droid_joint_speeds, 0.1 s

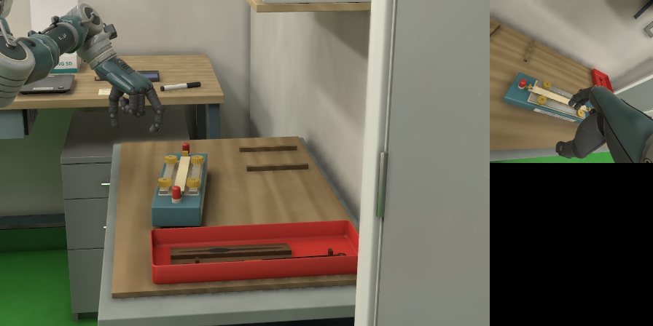R joints 29 61 -60 144 17 -98 91, 367 -181 163, -1 0 -100, 93 -37 -1, 69, tips 15 5 124, 24 89 125, 6 89 125, -10 40 66, -22 39 60. Torso joints 793. Base. Camera 415 -1785 623, 10 94 -32, 99 -11 0

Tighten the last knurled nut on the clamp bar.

done
